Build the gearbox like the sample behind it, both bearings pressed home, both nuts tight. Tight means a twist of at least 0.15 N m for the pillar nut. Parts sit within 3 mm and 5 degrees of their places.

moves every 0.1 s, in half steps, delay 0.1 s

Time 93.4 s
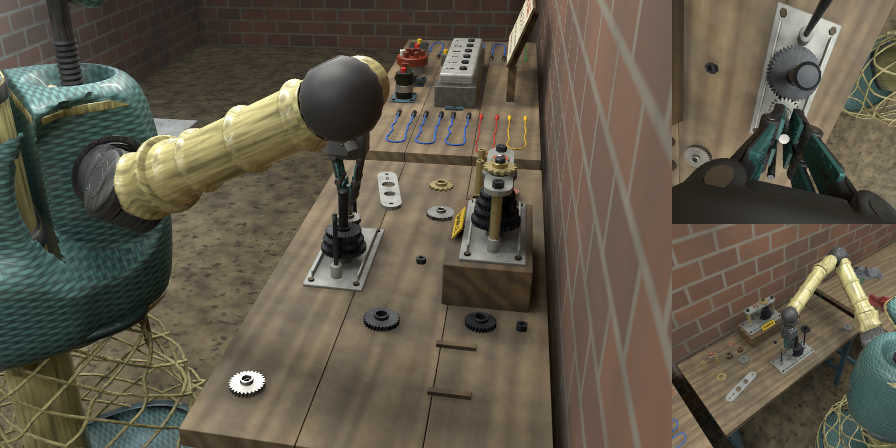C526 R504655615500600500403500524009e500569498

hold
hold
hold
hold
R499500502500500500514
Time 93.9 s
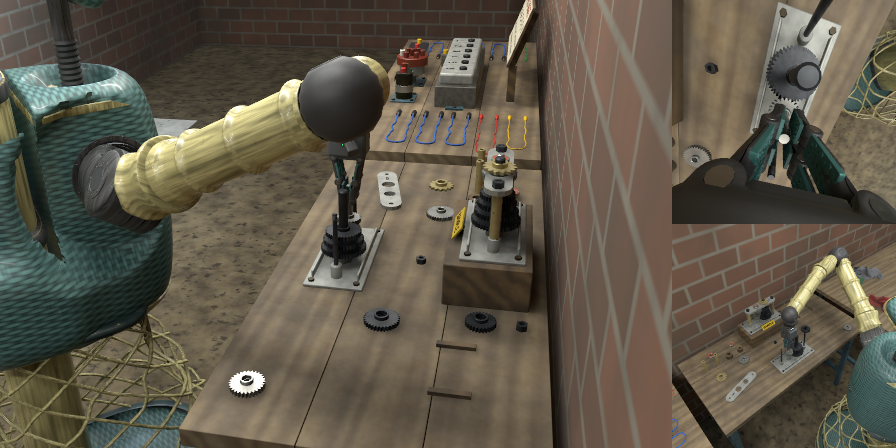C526 R504655615500600500403500524009e500569498

hold
hold
hold
R500494500
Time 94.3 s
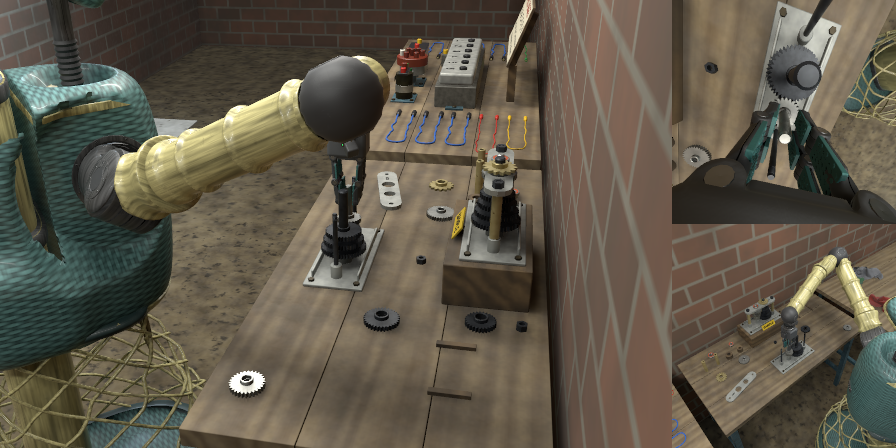C526 R504655615500600500403500524024e500569498

R500482500
R500460497500500500540
R499436494498500499540
R503424482498500499540e478494472
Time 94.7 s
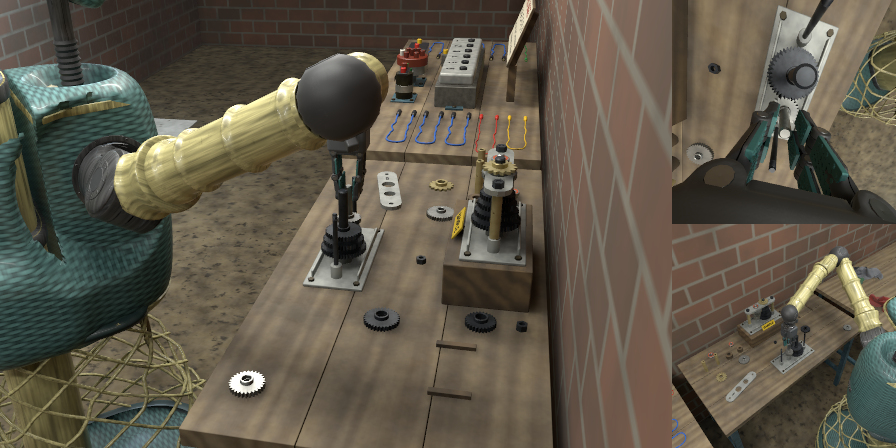C526 R504651615500600500403500524026e498568497

R508424461500500500539e471512450
R513446436e468534431
R516480416500500500500e469562416
R518512405e470586410
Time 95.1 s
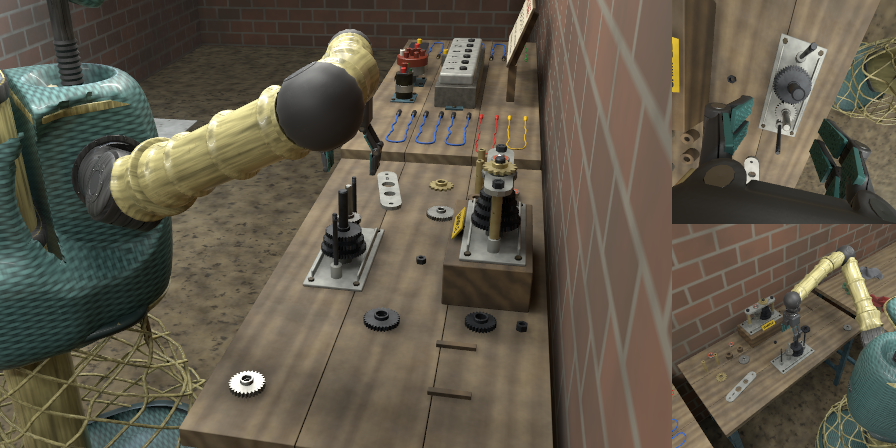C526 R505635606500600500403500524083e492570486

R519534403e472604414
R519546403
R517552407
R516554411
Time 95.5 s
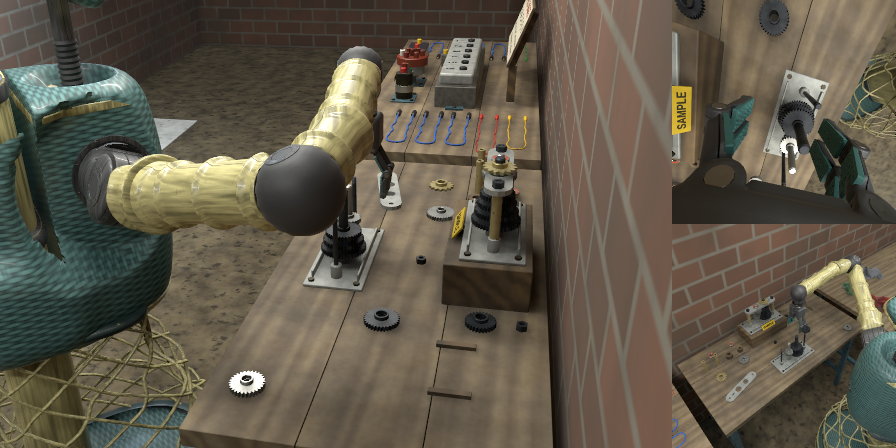C526 R510641585500600501403500524083e485593467

R517554414
R515554417
R515556417e453640462
R515562417e441626466
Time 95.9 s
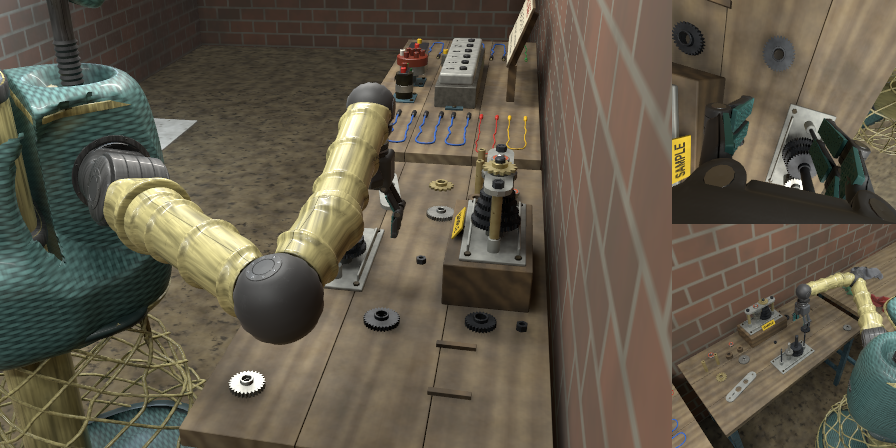C526 R513651568500600501403500524083e477625454

R516574411
R512578420
R509576445e441562480
R505568465e451520480
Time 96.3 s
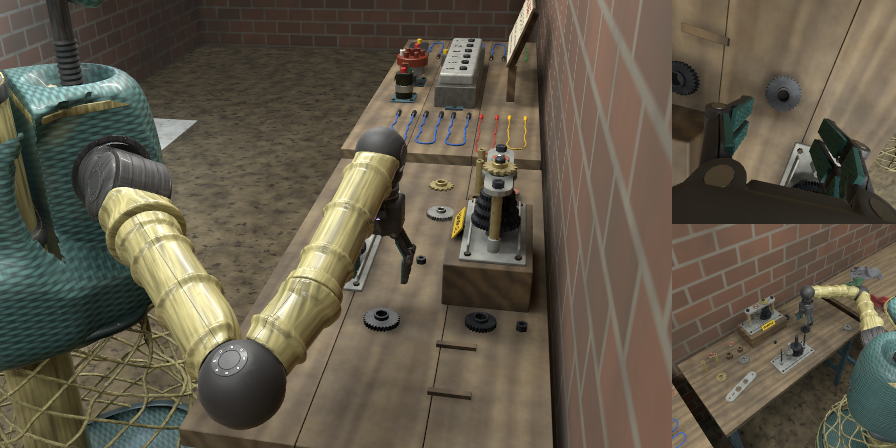C526 R516665550500600501403499523083e463652448

R500548483e469500485
R498528496e485498494
R499512502e492498497
hold
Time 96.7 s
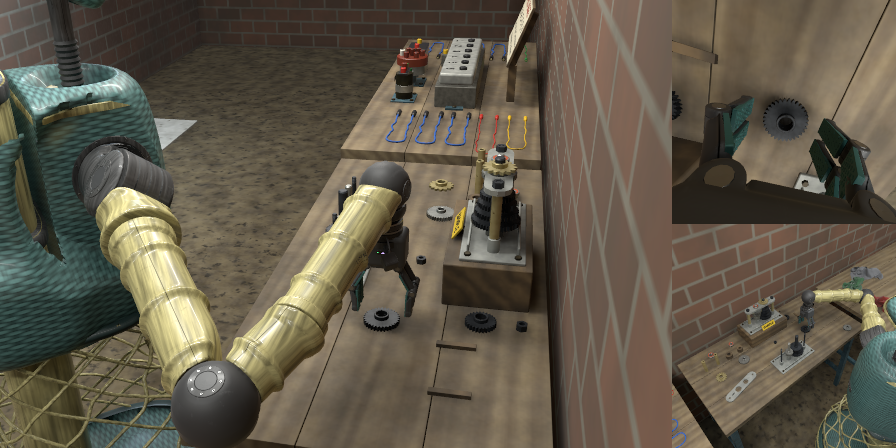C526 R518679543500600500403500523083e456654445

hold
hold
hold
hold
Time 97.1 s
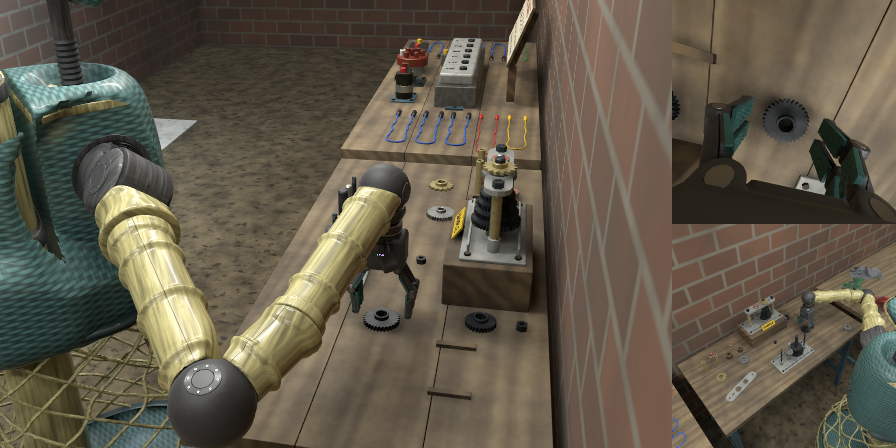C526 R518679543500600500403500523083e455654445

Re500492497
Re497480493
Re497476493
Re496476492
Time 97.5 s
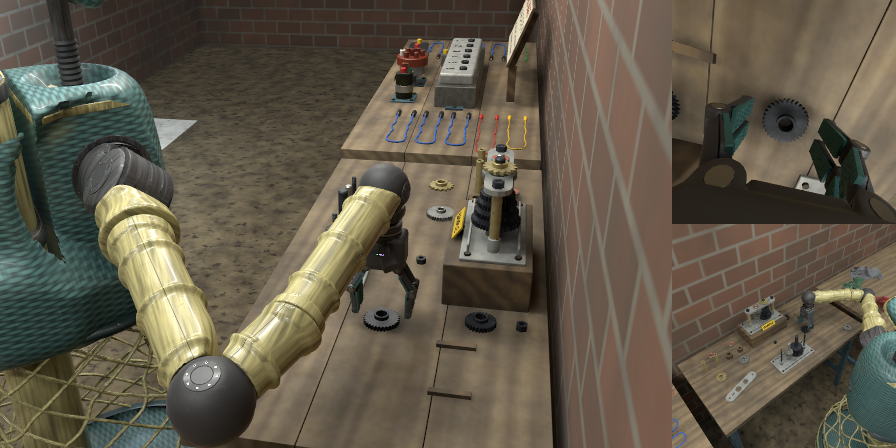C526 R518679543500600500403500523083e455652444

Re496476492
R498498499e496478495
Re496478495
hold
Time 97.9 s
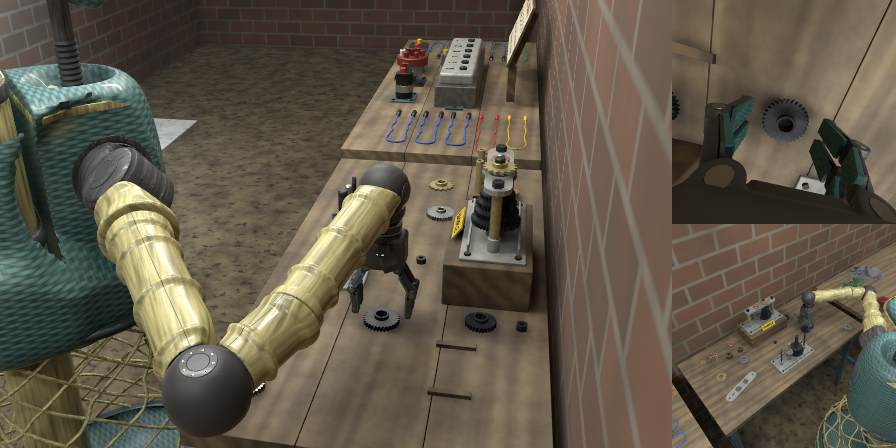C526 R518679543500600500403500523083e454647443

Re498480496
hold
Re498476496
R500498500
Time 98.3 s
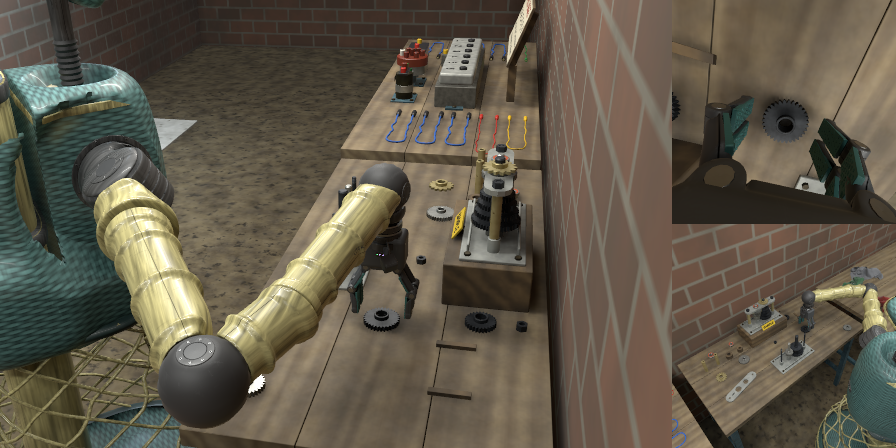C526 R518679543500600500403500523083e454643442

R500498500498500499500e498480496
Re498476496
hold
Re502486501
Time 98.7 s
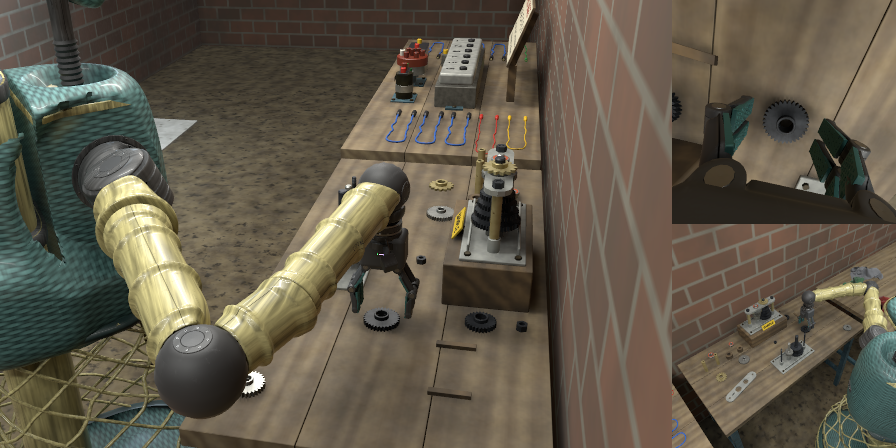C526 R518679543500600500403500523083e453638442

Re498478496
hold
Re500486500
Re500480500
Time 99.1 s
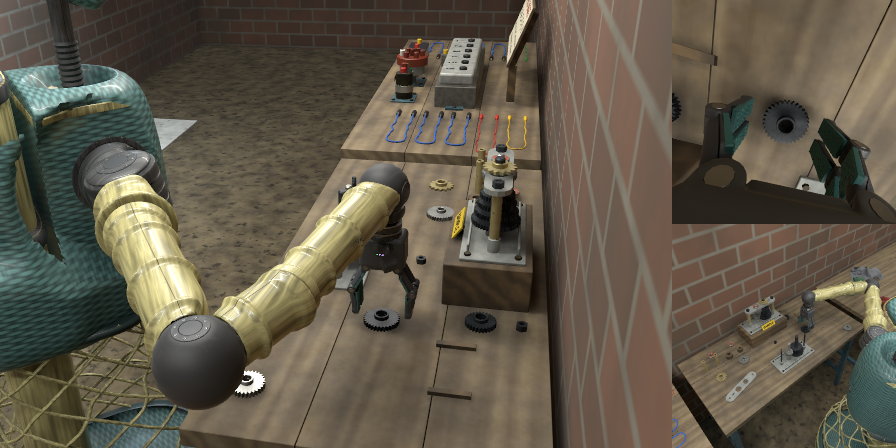C526 R518679543500600500403500523083e453634441

Re500478500
Re500480497
hold
R500498500
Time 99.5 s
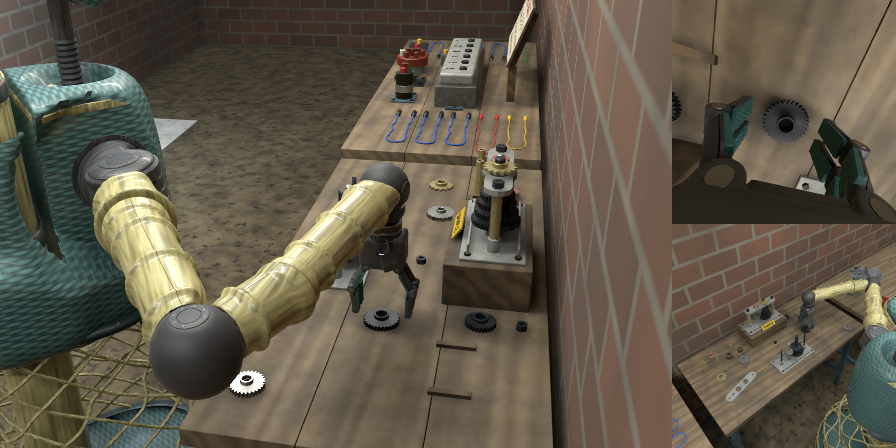C526 R518679543500600500403500523083e453630441

R500496500
hold
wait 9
R500498503
hold
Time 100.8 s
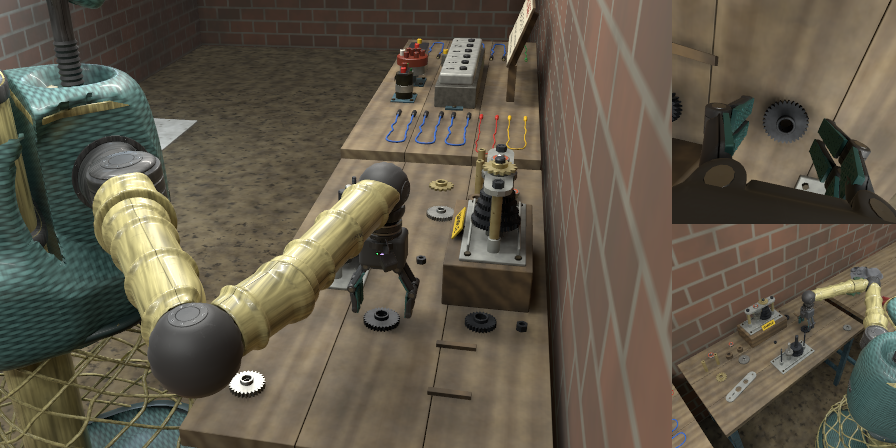C526 R518679543500600500403500523083e453630441

R500498500
hold
Re499448502
R499498502498500499500
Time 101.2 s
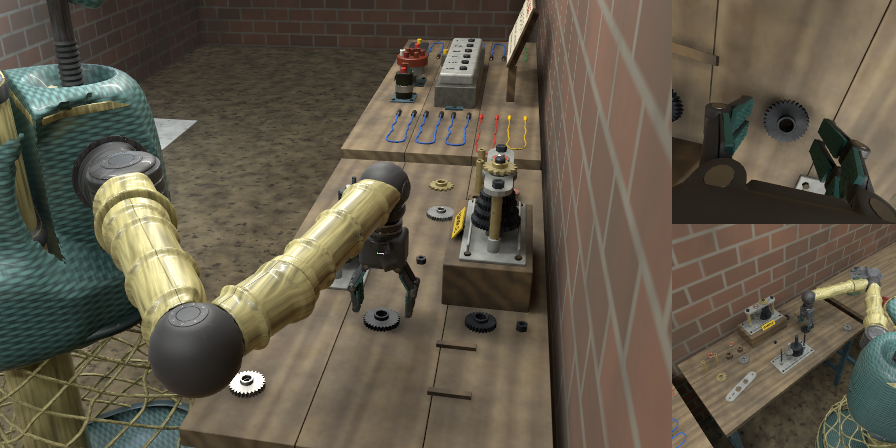C526 R518679543500600500403500523083e453630441

Re497390505
Re492314514
R499510504e492326514
Re501336523
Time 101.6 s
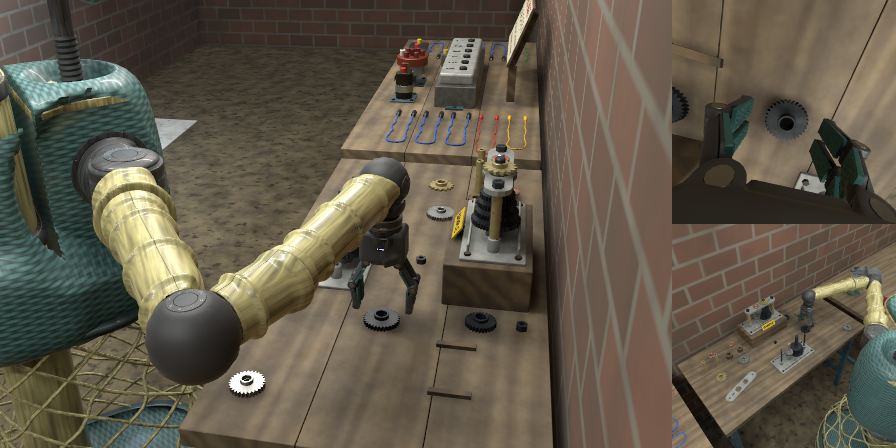C526 R518678542501600500403501524083e452624441

Re504332525
Re509340529
Re511352530
Re515362535
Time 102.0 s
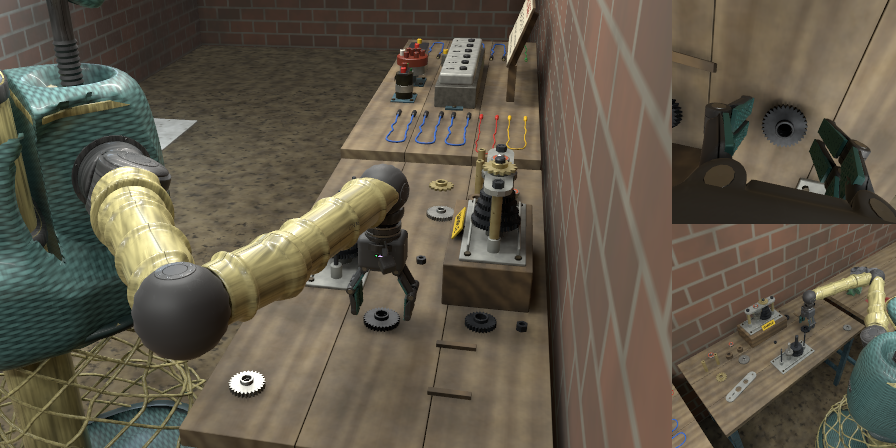C526 R517679541500600500403500525083e450613441

Re513372534
R503496517e515382535
Re511396533
Re510412531
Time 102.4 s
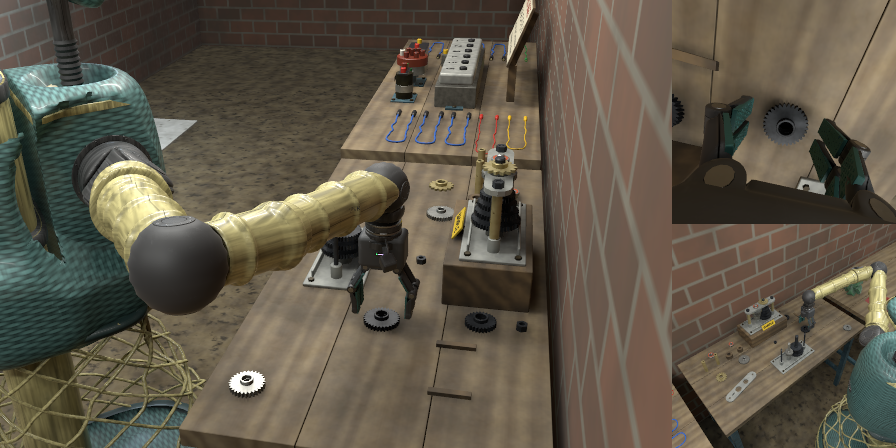C526 R517679542500600500403500525083e451599444

R500498507500498500500e505428528
Re499446522
Re497456518
R500500500e501452523
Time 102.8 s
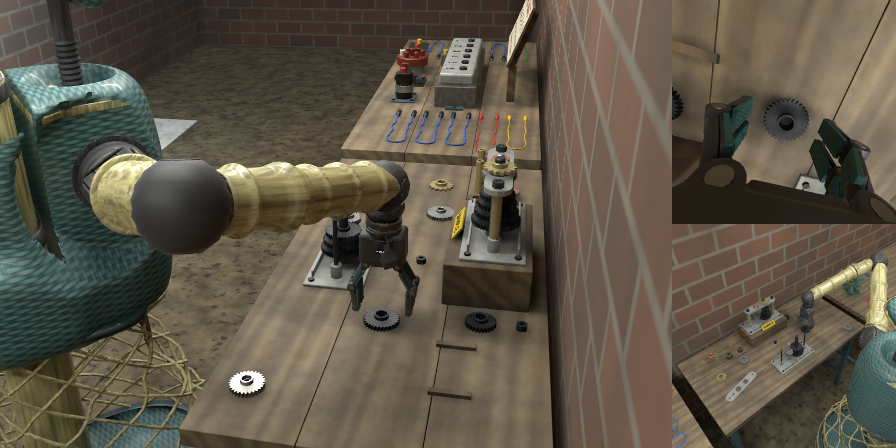C526 R518679543500600500403500523083e452583450

Re501458520
R499500502
hold
hold
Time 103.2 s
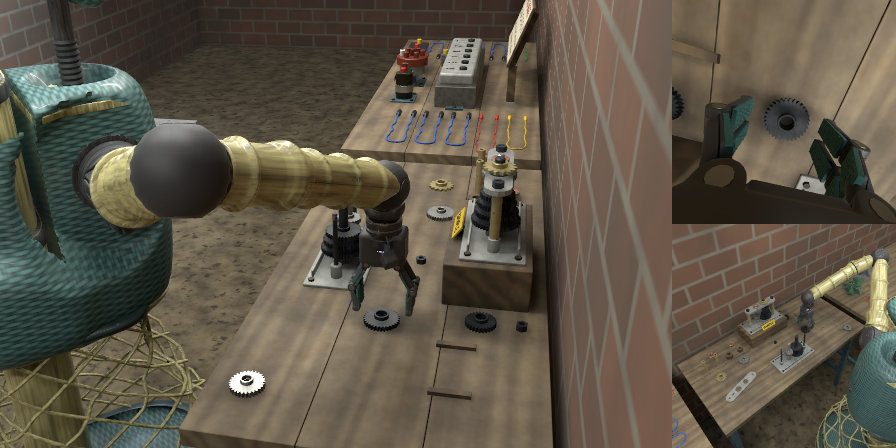C526 R518679543500600500403500524083e452576453

hold
hold
R497502505e503512495
R494510508e507528490
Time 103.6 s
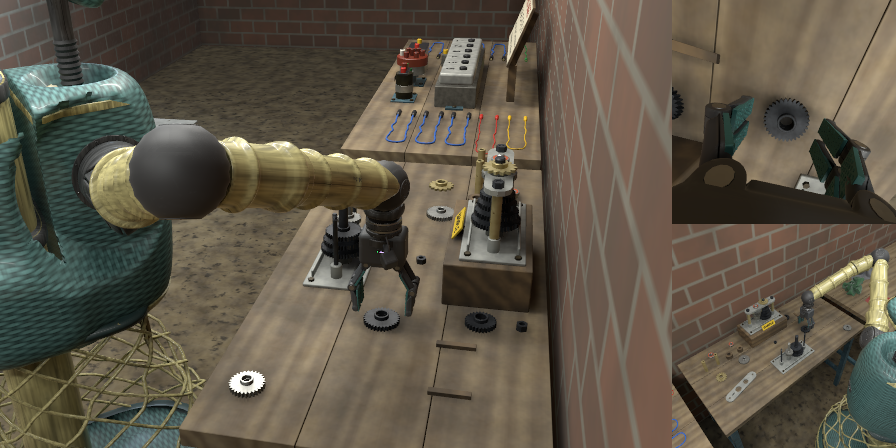C526 R518679543500600500403500524083e452576453

R495522507e510544485
R497530505e513552485
R499526502e511544488
R500516500e505534489
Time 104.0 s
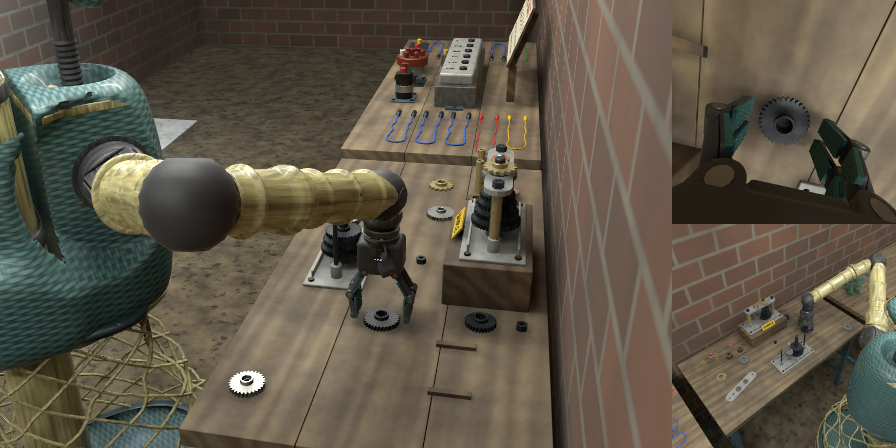C526 R517684545500600500403500523083e454584450

R499506502e502518494
R497502500e500508497
hold
hold
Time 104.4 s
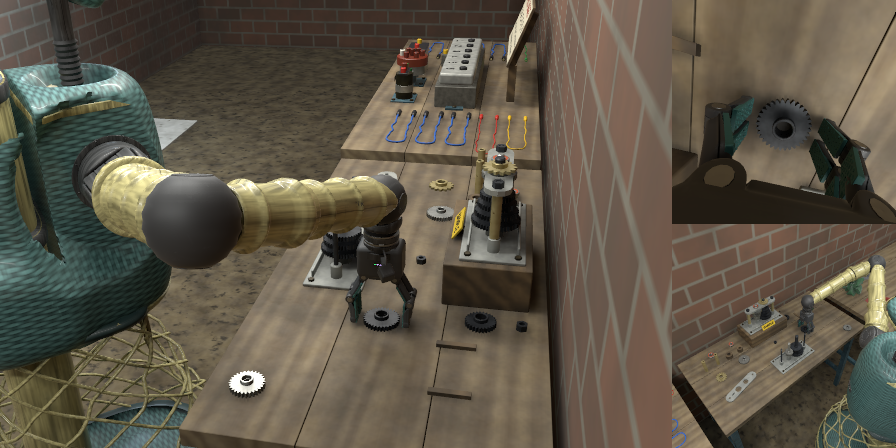C526 R517686545500600500403500523083e455589449

R500498500500500500463
hold
hold
hold
